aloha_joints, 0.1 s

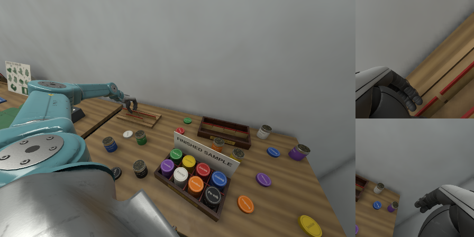R joints 120 31 -60 102 82 -114 66, 452 -137 455, 0 0 -100, 100 0 0, 96, tips 15 -12 123, 21 106 124, 4 106 125. L joints 85 88 -105 56 121 -32 -24, 405 733 54, 0 -1 -100, -93 -36 0, 20, tips 15 -29 125, 21 -64 125, 5 -64 125. Torso joints 306. Base. Head 43 40. Camera 131 58 532, 56 52 -64, 68 -73 0
[1.490, 1.529, -1.838, 0.982, 2.110, -0.563, -0.413, 0.21, 0.015, -0.029, 0.125, 0.021, -0.064, 0.125, 0.005, -0.064, 0.125, 2.095, 0.540, -1.049, 1.776, 1.429, -1.992, 1.149, 1.00, 0.015, -0.012, 0.123, 0.021, 0.106, 0.124, 0.004, 0.106, 0.125, 0.306, 0.000, 0.000, 0.000, 0.750, 0.697]

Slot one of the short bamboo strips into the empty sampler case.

[1.464, 1.514, -1.846, 0.964, 2.161, -0.542, -0.446, 0.13, 0.015, -0.035, 0.125, 0.021, -0.061, 0.125, 0.005, -0.060, 0.125, 2.095, 0.540, -1.049, 1.776, 1.430, -1.992, 1.150, 1.00, 0.015, -0.012, 0.123, 0.021, 0.106, 0.124, 0.004, 0.106, 0.125, 0.306, 0.000, 0.000, 0.000, 0.750, 0.697]
